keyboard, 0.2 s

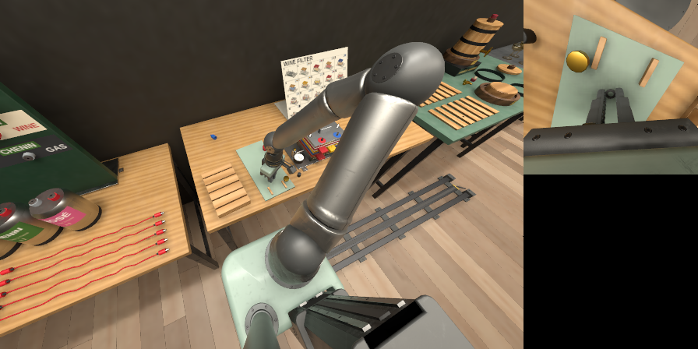R 44 657 421, 0 100 0, -59 0 -81, 14. Base. Camera 677, 0 83 56, 100 0 0

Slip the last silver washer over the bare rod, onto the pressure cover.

> a1 x4
